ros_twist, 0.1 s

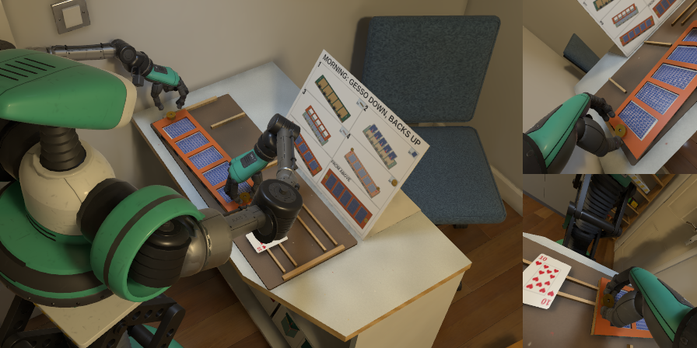R 457 -23 824, -1 -1 -100, -87 50 0, 20, tips 14 29 125, 24 63 125, 6 64 125, -10 43 56, -22 42 51. L 542 345 862, -2 -2 -100, -86 51 1, 36, tips 15 -22 125, 24 -72 125, 6 -72 125, -10 -40 66, -22 -39 60. Base. Camera -325 -750 2099, 51 44 -74, 66 -75 1

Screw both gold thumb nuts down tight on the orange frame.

right_twist: {linear: {x: 0.000, y: 0.000, z: 0.000}, angular: {x: 0.00, y: 0.00, z: 0.00}}
right_gripper: {position: 0.005}
right_thumb: {thumb_x: 0.000, thumb_y: 0.000, thumb_z: 0.000}
right_index: {index_x: 0.000, index_y: 0.000, index_z: 0.000}
right_middle: {middle_x: 0.000, middle_y: 0.000, middle_z: 0.000}
right_ring: {ring_x: 0.000, ring_y: 0.000, ring_z: 0.000}
right_little: {little_x: 0.000, little_y: 0.000, little_z: 0.000}
left_twist: {linear: {x: 0.006, y: 0.007, z: -0.005}, angular: {x: 0.03, y: -0.08, z: -0.22}}
left_gripper: {position: 0.035}
left_thumb: {thumb_x: 0.000, thumb_y: 0.000, thumb_z: 0.000}
left_index: {index_x: 0.000, index_y: 0.000, index_z: 0.000}
left_middle: {middle_x: 0.000, middle_y: 0.000, middle_z: 0.000}
left_ring: {ring_x: 0.000, ring_y: 0.000, ring_z: 0.000}
left_little: {little_x: 0.000, little_y: 0.000, little_z: 0.000}
cmd_vel: {linear: {x: 0.000, y: 0.000}, angular: {z: 0.00}}
